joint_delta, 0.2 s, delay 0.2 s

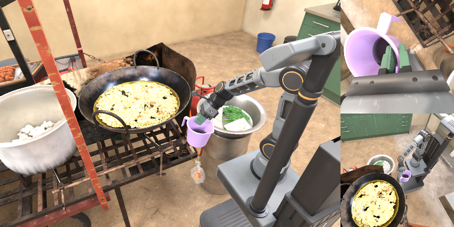R joints -16 -2 134 55 44 98, 363 201 320, 9 62 -78, 87 -43 -24, 12. Torso joints 441. Camera -340 658 1064, 70 -31 -64, -41 -91 -1

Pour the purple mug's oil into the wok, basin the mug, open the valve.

R478491358424643569489
